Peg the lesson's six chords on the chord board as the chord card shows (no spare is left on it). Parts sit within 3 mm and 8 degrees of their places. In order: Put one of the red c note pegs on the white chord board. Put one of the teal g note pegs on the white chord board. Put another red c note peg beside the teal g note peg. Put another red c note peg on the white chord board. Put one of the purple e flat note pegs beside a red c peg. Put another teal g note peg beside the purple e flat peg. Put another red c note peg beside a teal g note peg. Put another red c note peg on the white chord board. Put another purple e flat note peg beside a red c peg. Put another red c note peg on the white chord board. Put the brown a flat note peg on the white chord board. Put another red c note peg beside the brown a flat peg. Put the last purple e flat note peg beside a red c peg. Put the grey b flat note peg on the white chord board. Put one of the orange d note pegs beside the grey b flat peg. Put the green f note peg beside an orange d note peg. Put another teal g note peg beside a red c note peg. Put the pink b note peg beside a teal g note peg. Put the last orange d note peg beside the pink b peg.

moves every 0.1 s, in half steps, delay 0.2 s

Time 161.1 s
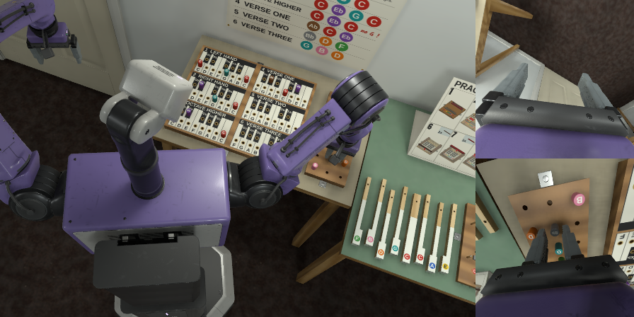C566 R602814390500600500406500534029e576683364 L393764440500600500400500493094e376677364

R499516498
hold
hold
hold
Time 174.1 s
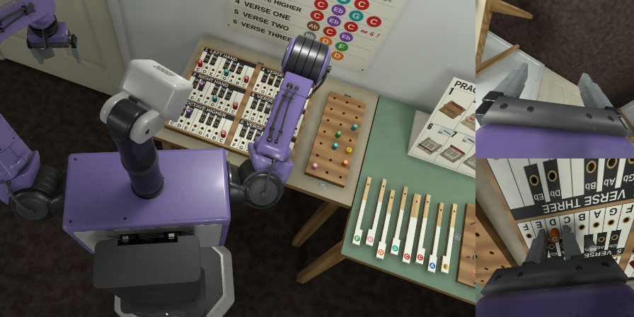C566 R563818423500600500406500534029e551687389 L393764440500600500400500493094e376677364

R500480500
R509462499
R527446494
R556448488
R587464480
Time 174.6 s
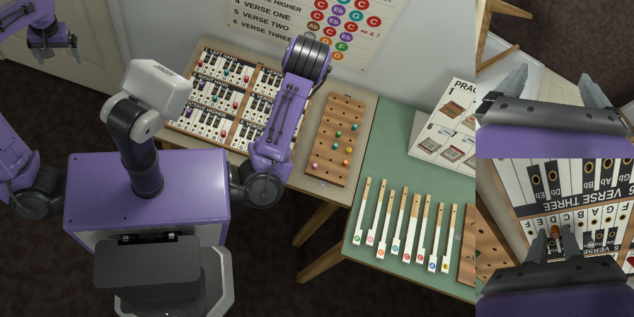C566 R566811423500600500406500534029e551683386 L393764440500600500400500493094e376677364

R611484474
R625498472
R629502472
R628500470
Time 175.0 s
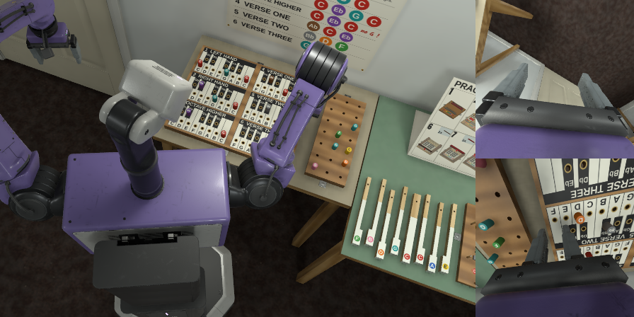C566 R581808419500600500406500534029e560682379 L393764440500600500400500493094e376677364

R620500473
R610504475
R590512481
R561518487
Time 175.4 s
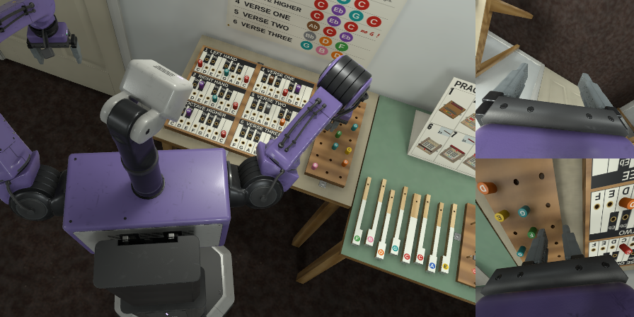C566 R603808414499600500406499534029e572686374 L393764440500600500400500493094e376677364

R532520491
hold
hold
hold
